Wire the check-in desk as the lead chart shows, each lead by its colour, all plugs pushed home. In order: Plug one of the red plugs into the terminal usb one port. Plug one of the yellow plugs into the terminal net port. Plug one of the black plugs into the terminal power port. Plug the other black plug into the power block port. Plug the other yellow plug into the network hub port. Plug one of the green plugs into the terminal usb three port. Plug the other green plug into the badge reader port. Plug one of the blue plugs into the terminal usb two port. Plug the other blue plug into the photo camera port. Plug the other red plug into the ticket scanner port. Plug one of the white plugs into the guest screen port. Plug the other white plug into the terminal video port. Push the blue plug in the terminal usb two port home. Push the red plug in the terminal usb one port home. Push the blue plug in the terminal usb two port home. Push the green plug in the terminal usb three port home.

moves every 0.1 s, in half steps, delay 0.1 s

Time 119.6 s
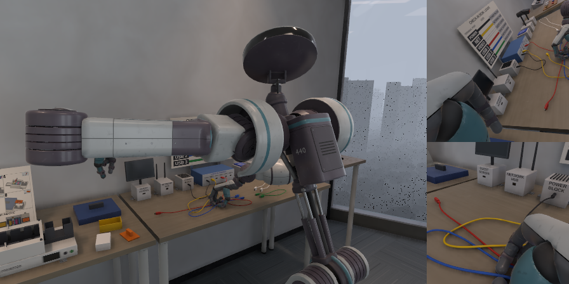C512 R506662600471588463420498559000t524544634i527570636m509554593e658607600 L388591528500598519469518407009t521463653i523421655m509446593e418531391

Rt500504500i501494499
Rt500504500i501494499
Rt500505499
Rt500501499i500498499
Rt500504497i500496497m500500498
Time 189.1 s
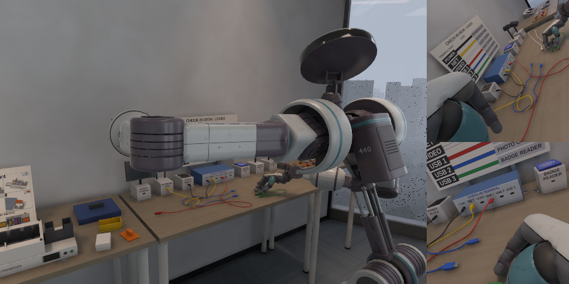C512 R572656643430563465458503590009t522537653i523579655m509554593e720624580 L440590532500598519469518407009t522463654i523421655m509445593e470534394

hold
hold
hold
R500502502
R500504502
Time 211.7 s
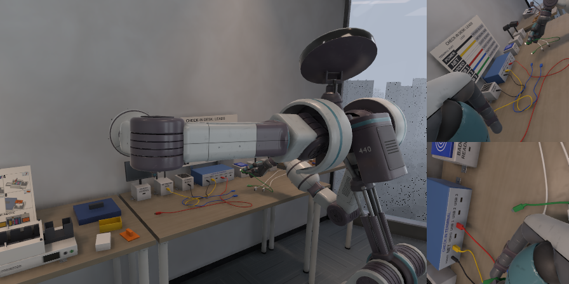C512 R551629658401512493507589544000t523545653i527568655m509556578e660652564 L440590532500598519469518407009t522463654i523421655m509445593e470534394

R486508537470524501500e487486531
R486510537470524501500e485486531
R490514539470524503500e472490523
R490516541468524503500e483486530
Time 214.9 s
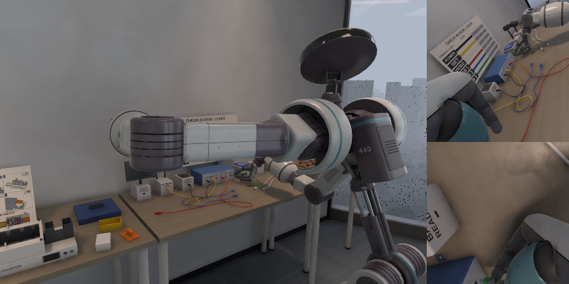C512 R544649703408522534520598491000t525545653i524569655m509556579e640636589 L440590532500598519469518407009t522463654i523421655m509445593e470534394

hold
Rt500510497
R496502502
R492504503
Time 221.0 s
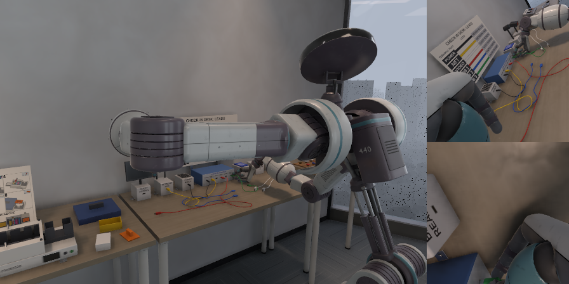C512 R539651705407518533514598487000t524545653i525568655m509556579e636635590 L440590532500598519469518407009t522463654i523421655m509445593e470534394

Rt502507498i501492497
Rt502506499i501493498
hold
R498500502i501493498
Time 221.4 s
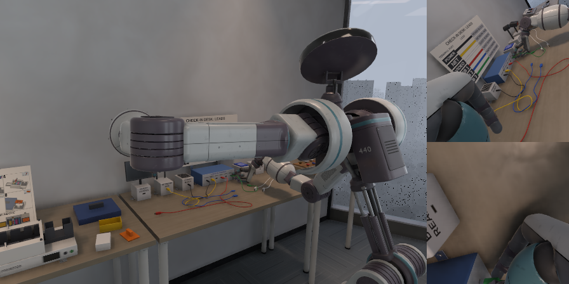C512 R539651705407518533514598487000t524544653i524569655m509556579e636635590 L440590532500598519469518407009t522463654i523421655m509445593e470534394

R498502504t502508498i502491497
Rt502510497i502489496
Rt502511497i502488496
Rt502513496i502487495
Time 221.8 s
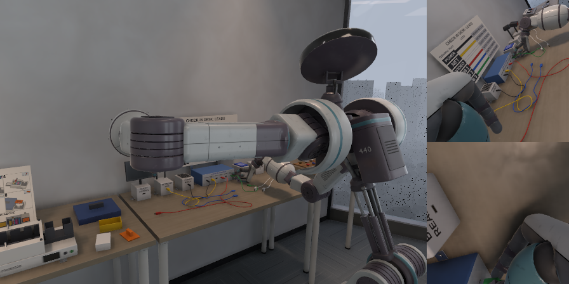C512 R539651705407518533514598487000t524544653i525569655m509556579e636634590 L440590532500598519469518407009t522463654i523421655m509445593e470534394

R498500502t502514495i502485494
Rt503515495i503484494
hold
R498500502500500502500t503518494i503482493
R495502506497500506500t503522492i503477490
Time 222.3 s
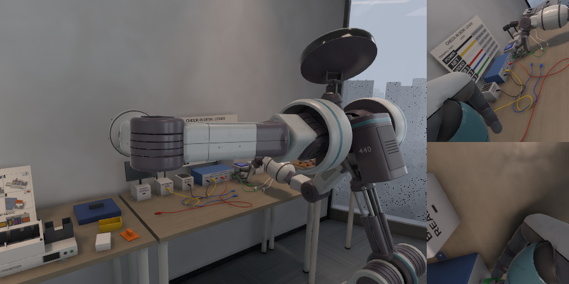C512 R539651705407518533514598487000t524545653i526569655m509556579e636635590 L440590532500598519469518407009t522463654i523421655m509445593e470534394

R495502506495500508500t504523491i504476489
R495500506500500502500i502474488
R495496508505500494500i498473488
R495496506507500489500t506522492i503475489
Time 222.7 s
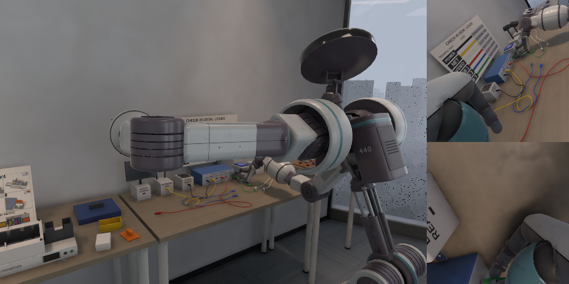C512 R539652706407516533512598486000t522546652i526569655m509556579e636634590 L440590532500598519469518407009t522463654i523421655m509445593e470534394

R493496505507500489500
R491498505502500498500
R493500505497500506500
R493500505497500506500
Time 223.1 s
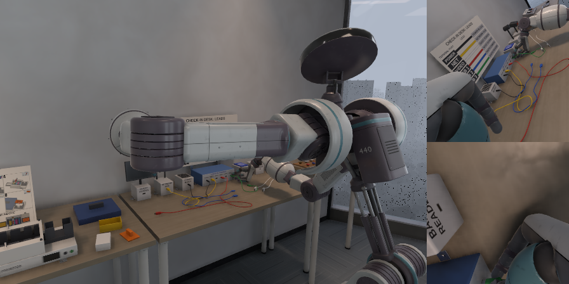C512 R539651706408520533517598489000t521546652i524569655m509556579e636634591 L440590532500598519469518407009t522463654i523421655m509445593e470534394

hold
hold
R491502507499500506500t508526489i506471486
R491506509498500516500t508527489i506470486
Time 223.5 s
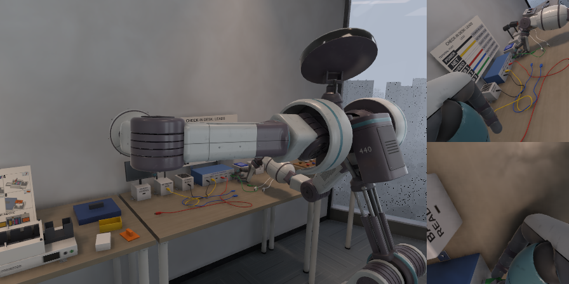C512 R539651706407518533515598487000t521546652i524569655m509556579e635634590 L440590532500598519469518407009t522463654i523421655m509445593e470534394

R491506509500500516500
R489502509499500506500t509527489
R489496507496500496500
R489492509495500487500
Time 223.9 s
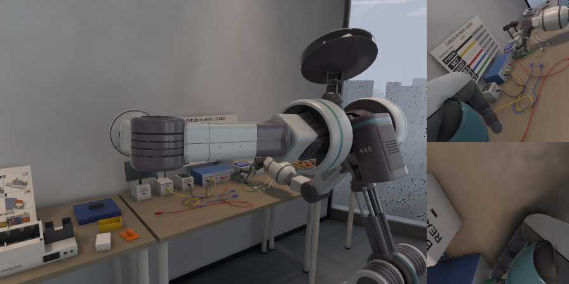C512 R539652707406511533507599486000t521546652i525569655m509556579e635635589 L441590532500598519469518407009t522463654i523421655m509445593e470534394

R487492509495500485500
R487494509495500489500t504528488
R487498511498500498500
R489502511503500506500
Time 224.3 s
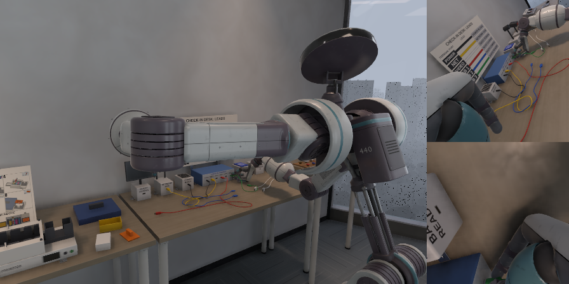C512 R539651707408520532515597482000t521547652i524569655m509556579e634632593 L441590532500598520469518407009t522463654i523421655m509445593e470534394

R489504509505500509500
R487500507503500506500
hold
R489498505
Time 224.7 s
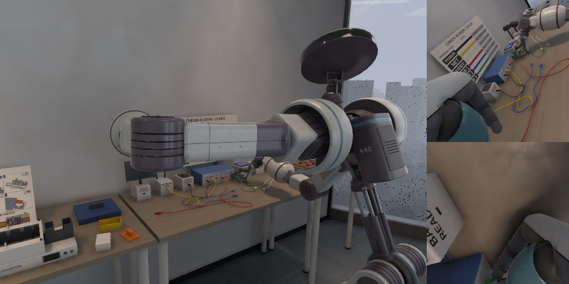C512 R538652707407516532511598484000t520548652i524570655m509556579e634633591 L441590532500598519469518407009t522463654i523421655m509445593e470534394

hold
R498500500500500500500t503514495i503484494
R496500502t500501500i500499500
R494498501t499500500i500501500
R494496499t500499500e510498505
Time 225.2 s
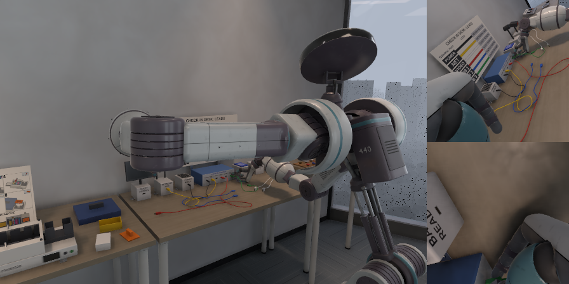C512 R538652707407516533511598484000t520547652i525570655m509556579e634633591 L440590532500598519469518407009t522463654i523421655m509445593e470534394

R496496500i500500499e517498508
R502496500t501499499i500500499e519498508
R508494497t500495500i499504499m500500501e522502504
R523494494t501491501i499507499m500501504e524508496
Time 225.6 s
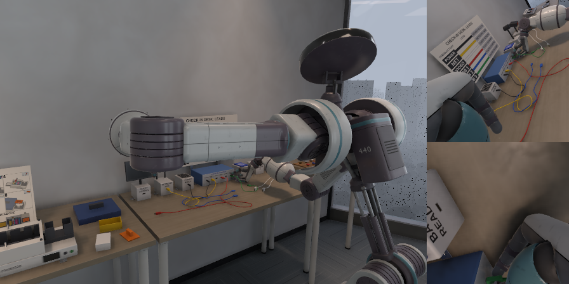C512 R538651707407516533511598484000t520546652i524574655m509556579e638633593 L440590532500598519469518407009t522463654i523421655m509445593e470534394

R544486484t501493501i499507499m500498508e530518485
R565468474t501496501i499504500m500498510e537528472
R576446465i500500501e545526472
R574424463m499501504e550520481
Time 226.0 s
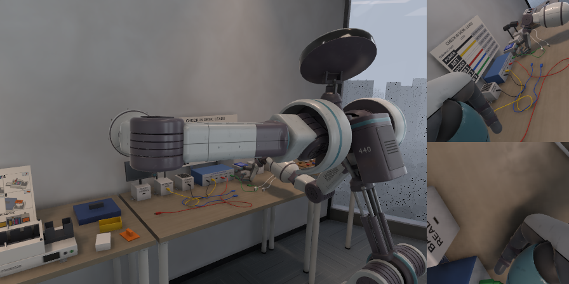C512 R549646703407516533511598484010t521538653i523581654m509554588e646638588 L440590532500598519469518407009t522463654i523421655m509445593e470534394

R562416466m499500503e545510492
R547430471
R532446481m500500502
R519466488
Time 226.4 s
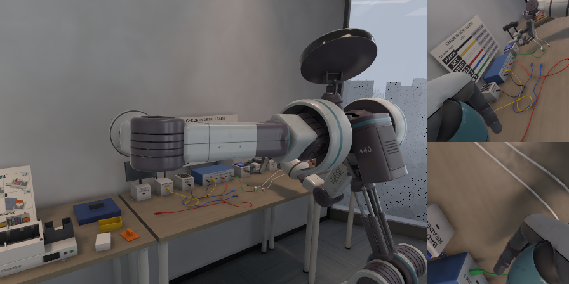C512 R560631697407516533511598484009t521538653i523579655m508554591e652639587 L440590532500598520469518407009t522463654i523421655m509445593e470534394

R509482493m500500501
hold
hold
hold
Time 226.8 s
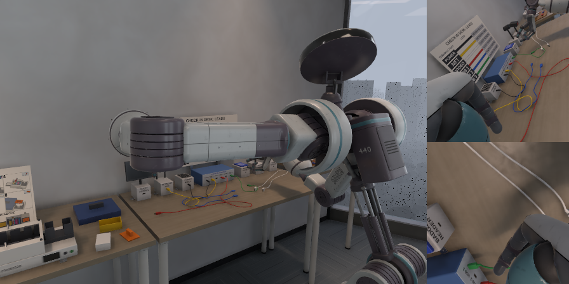C512 R563627695407516533511598484009t521538653i523579655m508554593e654639588 L440590532500598519469518407009t522463654i523421655m509445593e470534394

Rt500498500i499502500
Rt500488502i498515502
Rt500470503i498530502
Rt501459500i499538499
Rt501461497i500535496
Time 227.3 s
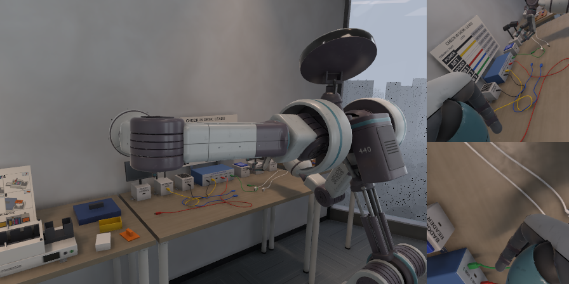C512 R563627695407516532511598484029t521526655i522594657m508554593e654639588 L440590532500598519469518407009t522463654i523421655m509445593e470534394

Ri500522496
hold
Ri500503499
hold
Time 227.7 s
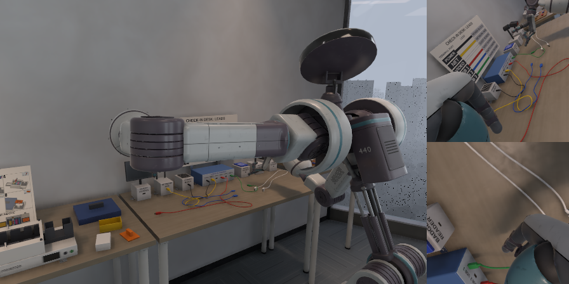C512 R563627695407516532511598484084t522488652i521629653m508554593e654639588 L440590532500598519469518407009t522463654i523421655m509445593e470534394

hold
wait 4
R503502488504498496500t500505501i500498501
R504502476507496491500t500509501i500495501
R506504462514492477500t500511501i500492501
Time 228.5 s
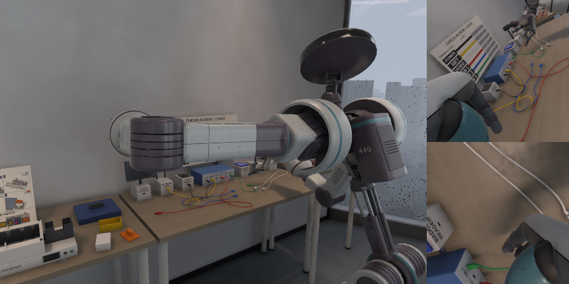C512 R563627693407517532513598486081t522490653i521626654m508554593e654639587 L440590532500598519469518407009t522463654i523421655m509445593e470534394

R507502454524488464500t500511500i500490500
R507506450529484455500t500511500i500490500
R505506452531482449500t500511500i500490500
R502506456533480447500t500510499i500490500e544476526
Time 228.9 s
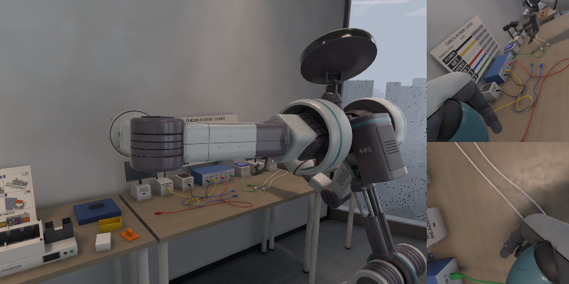C512 R565629683412537528540591507060t522504653i522614655m508554593e662639587 L440590532500598519469518407009t522463654i523421655m509445593e470534394

R500508458533480447500t500510494i500489495e539474528
R500512460531480447500t501511487i501489489e531474527
R498518460531480447500t502510483i502490485e523476526
R498520464533482447500i503491485e519476526
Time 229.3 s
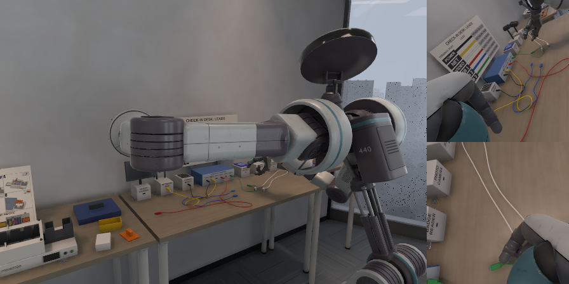C512 R566633673430565530571559538035t523520641i523597644m508554593e672633594 L440590532500598519469518407009t522463654i523421655m509445593e470534394

R495528465533482449500t501506492i502491491e514478523
R491536471531482449500t500508496i501491496e506480521
R490544479531482451500t500510498i501490500e500482520
R489546489526484458500t500508499i501495500e495488514
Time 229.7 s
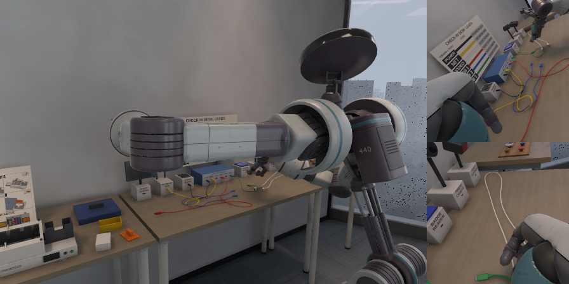C512 R566641667454578541580517558021t524529633i525585635m508554593e673628599 L440590532500598519469518407009t522463654i523421655m509445593e470534394

R490544499519490470500t500506500i501495500e491494507
R490536503510494485500t500506500i500497500e492498503
R494530503t500499499i500495498m500500499
R498516502500500500500t500496500i500499500m501500500
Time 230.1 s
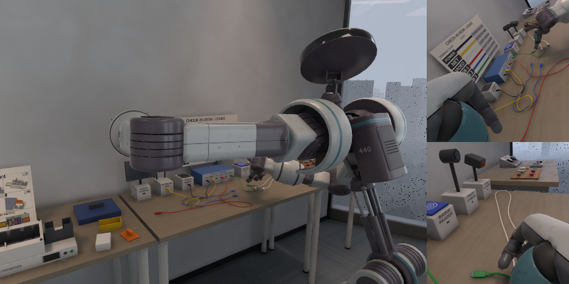C512 R564649667463581546578500563011t524536633i526580635m508554593e672628600 L440590532500598519469518407009t522463654i523421655m509445593e470534394

Rt500499500
Rt500503501m500500501
hold
R500500502t501504498i501495498m500500499
